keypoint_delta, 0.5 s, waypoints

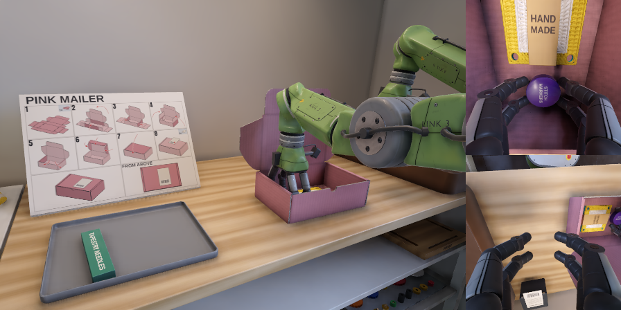R 436 185 825, -15 99 0, -90 -13 -41, 36, tips 18 -27 147, 18 26 146, -18 26 147, -18 -27 146. L 148 334 695, 0 100 0, 41 0 -91, 47, tips 19 31 146, 18 -32 146, -18 -31 146, -18 31 146. Base. Camera 353, 1 29 96, 100 -3 0

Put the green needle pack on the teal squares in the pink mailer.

R500500500504501502496499498t500500500i500500500m500499500r500500500 L500477500502501496498501504t499503500i500499500m500498500r500503500 B500500500
